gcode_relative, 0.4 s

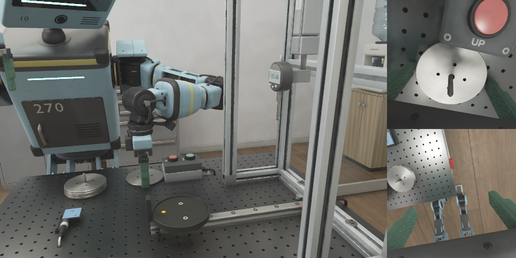R 431 -101 1131, 0 0 -100, 0 -100 0, 110. L 425 251 866, 0 0 -100, 100 0 0, 110. Camera 1193 234 1225, -94 20 -29, 21 98 -2

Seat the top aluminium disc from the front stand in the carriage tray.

T2 G91 G1 X0.7 Y-4.2 Z36.8
